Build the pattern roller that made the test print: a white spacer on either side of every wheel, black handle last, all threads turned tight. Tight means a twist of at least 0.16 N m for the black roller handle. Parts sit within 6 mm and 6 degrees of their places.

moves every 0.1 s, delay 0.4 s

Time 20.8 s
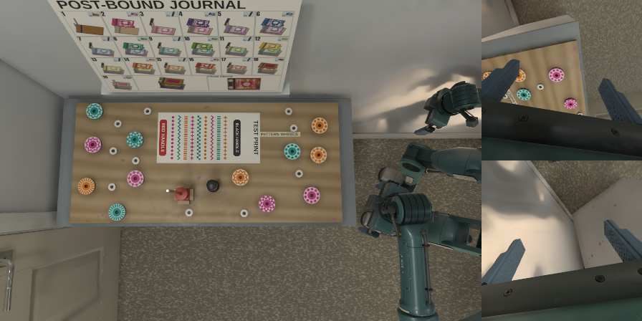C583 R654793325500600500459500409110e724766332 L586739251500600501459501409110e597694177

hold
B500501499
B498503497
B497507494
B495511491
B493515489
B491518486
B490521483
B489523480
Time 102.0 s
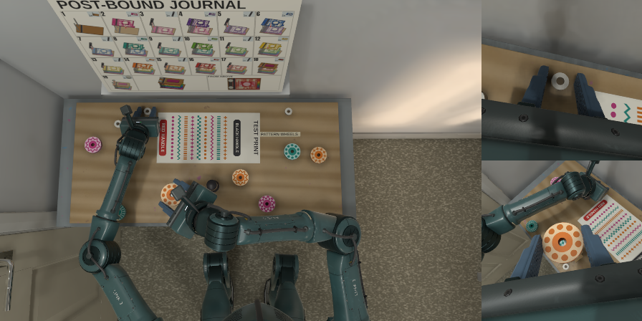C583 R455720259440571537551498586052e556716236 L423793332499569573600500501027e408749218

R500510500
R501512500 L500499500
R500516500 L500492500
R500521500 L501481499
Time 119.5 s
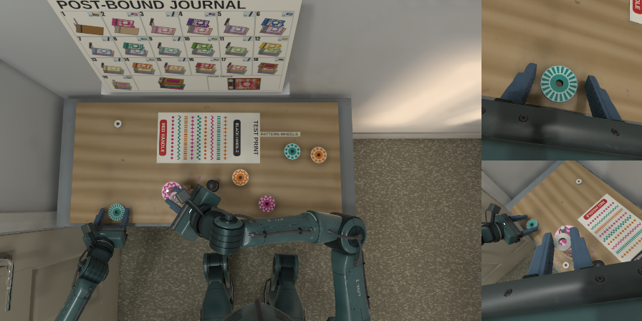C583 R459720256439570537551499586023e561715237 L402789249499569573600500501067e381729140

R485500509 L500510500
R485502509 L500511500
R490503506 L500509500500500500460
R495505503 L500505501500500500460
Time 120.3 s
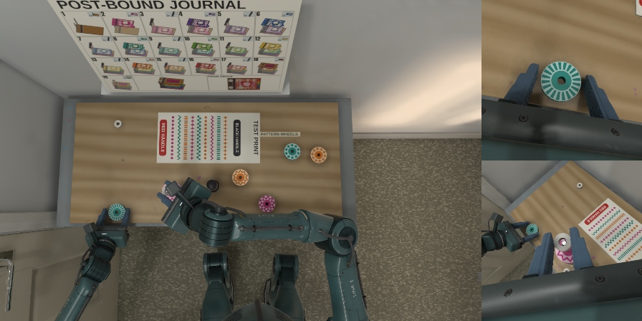C583 R454721260439570537550499586023e556715236 L402793249499569573600500501053e381729142

R500522500 L500499500500500500490
R501527500 L500493500
R500527500 L501484500
R500520500 L504470500500501500500
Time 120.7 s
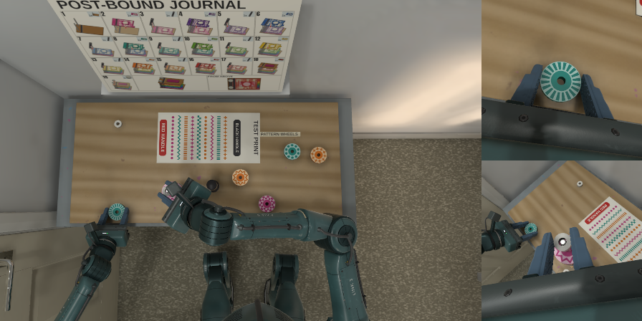C583 R454726260439570537550499586023e557718237 L402793249499569573600500501052e381729142

R500510500500500499514 L509457500500503500500e503498491
R501502500 L520451500500506500500e502501495
R501499500 L530450500500508500500
R502498499 L536451499500509500500
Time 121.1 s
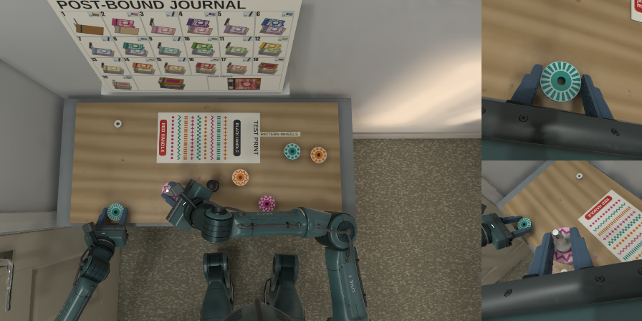C583 R454736260439570537550499586023e559724238 L403787249499569573600500501052e381728141

R504498498 L538451499500509500500
R509498494 L539451499500510500500
R515498490 L538452499500510500500
R523501484500502500500 L538452499500510499500
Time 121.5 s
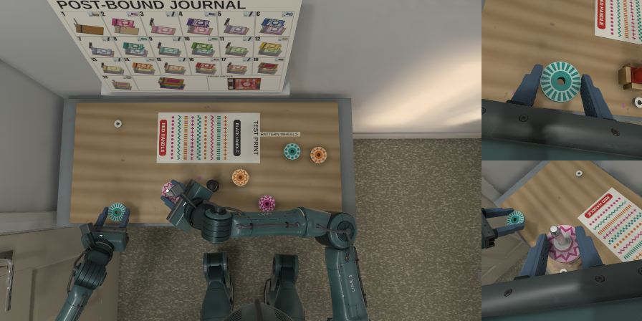C583 R454737259439570537550498586037e559724238 L416763249508569572599500489052e381728140

R526507479500504500500 L538452499500509499500
R516524478500509500500 L538452499500509500500
R501541481500514500500 L538453500500509500500
R492554485500517500500 L535457503500509500500e508488553
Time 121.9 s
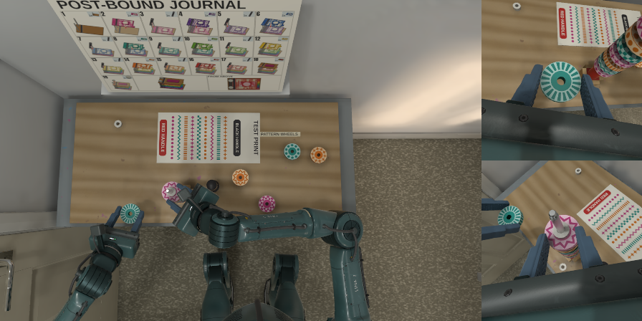C583 R460736255440570538551498586037e565724239 L431745249517569570597500477052e379730152

R491560489500519500500 L530463506500507500500e511485547
R492563490499520500500 L521474510501504500500
R492563492500518500500 L512487512
R493561497500514500500 L505495508
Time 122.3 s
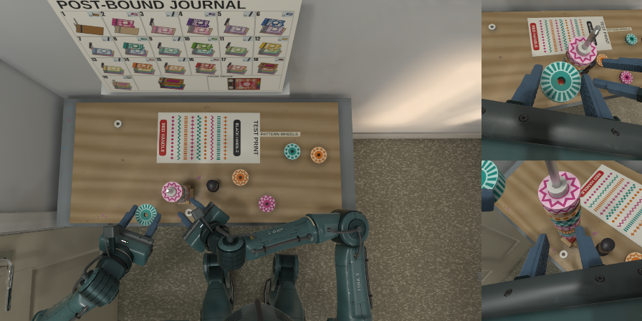C583 R463754247448569550568498573037e565730239 L448723249527569567593500463052e380727175

R494555501500510500500
R495542503
R496526504 L499500500
R499512503
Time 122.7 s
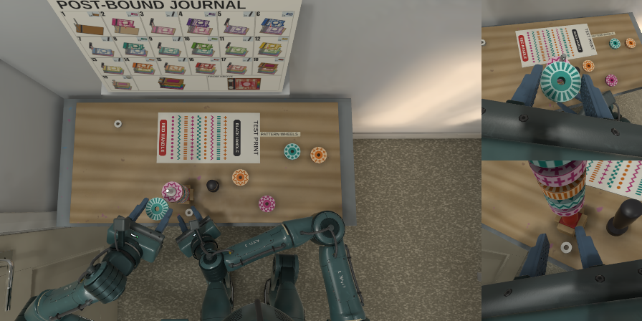C583 R460777244459569560582499557037e554741237 L453718253529569567592500461052e384724186

hold
hold
R500500500
L501500502
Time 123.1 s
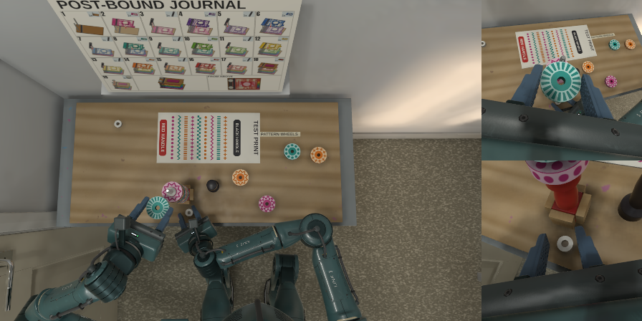C583 R458789245462569562585499553037e552747235 L453718253529569567592500461052e384724186

L504500509
L508499517
L510500521
L510501520
L507502515
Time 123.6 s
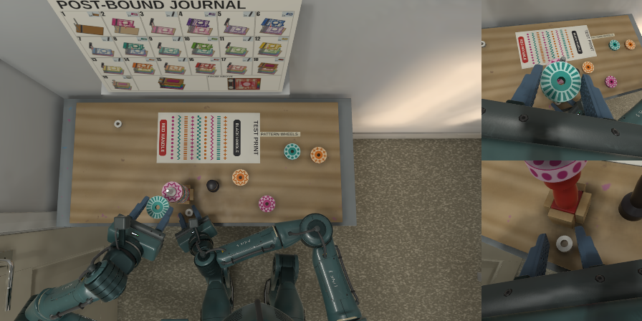C583 R458789245462569562585499553037e552748235 L453718254529569567592500461052e384724188

R500501500 L504503509500500500500
R500505500 L501505503
R500509500 L500507501
R500510500 L500510500
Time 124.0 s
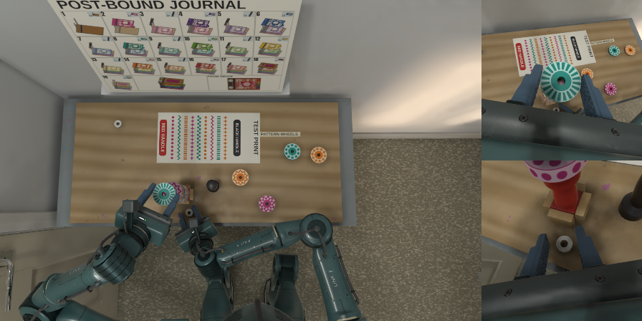C583 R458789245462569562585499553037e552748235 L457718262529569567592500461052e388723195

R500508500500501500463 L500512500
R499505501 L500515499
R499502502500500500500 L500518499
L500522500
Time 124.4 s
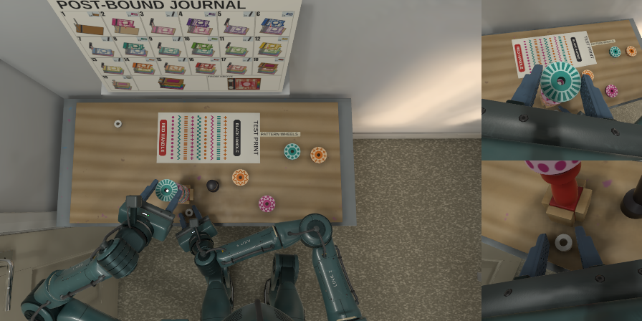C583 R458792245462569562585500553037e552749235 L457721263529569567592500461052e388724195

L500522500
L500516500
L500508500500500500515
R500497500 L500502500
